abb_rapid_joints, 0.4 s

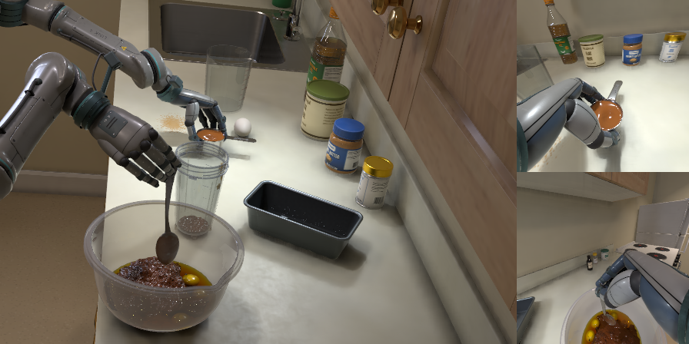R joints 115 63 93 128 1 130 -97, 541 -228 265, 71 10 -69, 36 -90 24, 0, tips 14 42 121, 21 53 121, 4 50 123, -12 55 117, -27 63 107. L joints 119 58 47 90 -102 -36 100, 694 299 35, 32 -41 -85, -85 -53 -7, 59, tips 16 -9 123, 22 -84 123, 4 -83 123, -13 -75 119, -28 -75 107. Torso joints 765. Camera 393 -1357 916, 22 84 -49, 98 -17 14
T_ROB_R: MoveAbsJ [115.3,62.7,93.2,128.0,0.7,129.9,-96.8], vmax, fine, tool0;
T_ROB_R: g_MoveTo 0.0;
T_ROB_R: Set_thumb [14.2,41.8,121.4];
T_ROB_R: Set_index [20.6,53.4,120.6];
T_ROB_R: Set_middle [4.0,50.3,123.1];
T_ROB_R: Set_ring [-11.8,54.6,117.1];
T_ROB_R: Set_little [-26.8,63.0,107.2];
T_ROB_L: MoveAbsJ [119.4,57.9,47.0,90.2,-101.8,-35.6,99.7], vmax, fine, tool0;
T_ROB_L: g_MoveTo 59.1;
T_ROB_L: Set_thumb [16.5,-9.3,123.0];
T_ROB_L: Set_index [22.1,-83.8,122.9];
T_ROB_L: Set_middle [4.0,-82.9,122.9];
T_ROB_L: Set_ring [-12.8,-74.9,119.4];
T_ROB_L: Set_little [-27.7,-75.2,107.5];
Set_torso [764.7];

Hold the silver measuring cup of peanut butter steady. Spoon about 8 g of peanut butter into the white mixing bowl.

T_ROB_R: MoveAbsJ [115.3,62.6,93.2,128.0,0.7,129.9,-96.9], vmax, fine, tool0;
T_ROB_R: g_MoveTo 0.6;
T_ROB_R: Set_thumb [16.2,76.9,99.4];
T_ROB_R: Set_index [19.2,33.7,111.9];
T_ROB_R: Set_middle [6.0,28.4,108.2];
T_ROB_R: Set_ring [-11.8,54.4,117.0];
T_ROB_L: MoveAbsJ [119.3,57.8,47.0,90.2,-102.1,-35.5,99.8], vmax, fine, tool0;
T_ROB_L: g_MoveTo 44.1;
T_ROB_L: Set_thumb [15.4,-18.3,121.0];
T_ROB_L: Set_index [21.5,-72.8,122.8];
T_ROB_L: Set_middle [4.1,-79.9,122.4];
T_ROB_L: Set_ring [-12.5,-73.3,118.8];
T_ROB_L: Set_little [-27.9,-75.3,107.5];
